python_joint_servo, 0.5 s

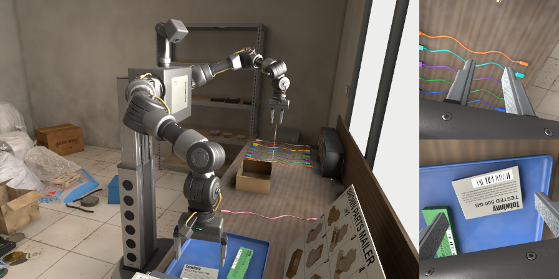R joints 90 65 -115 54 -69 14 -12, 459 -690 87, -1 0 -100, -100 -8 1, 110. L joints 117 25 -125 83 -70 27 -123, 597 270 271, 0 0 -100, -100 -2 0, 35. Torso joints 835. Base. Camera 637 -1297 611, -25 93 -29, 96 27 3
right.servo_j([1.562, 1.131, -2.016, 0.948, -1.198, 0.250, -0.218])
right.gripper.move(0.110)
left.servo_j([2.039, 0.432, -2.175, 1.453, -1.229, 0.468, -2.146])
left.gripper.move(0.035)
torso.move(0.835)
base.move(0.000, 0.000, 0.000)

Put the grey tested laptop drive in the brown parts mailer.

right.servo_j([1.422, 1.094, -1.996, 0.887, -1.074, 0.288, -0.202])
left.servo_j([2.040, 0.433, -2.175, 1.455, -1.229, 0.467, -2.145])
